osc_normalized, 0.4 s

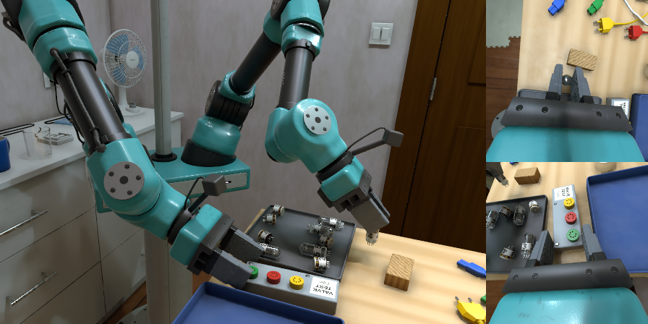R 745 -88 923, 64 65 -41, 72 -70 0, 49. L 767 139 964, 55 44 -71, 65 -76 2, 17. Camera 1161 -317 1253, -84 43 -34, 45 89 4

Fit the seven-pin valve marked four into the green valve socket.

[0.000, 0.000, 0.000, 0.000, 0.000, 0.000, 0.16, -0.008, -0.310, 0.042, -0.061, 0.005, -0.806, 1.00]
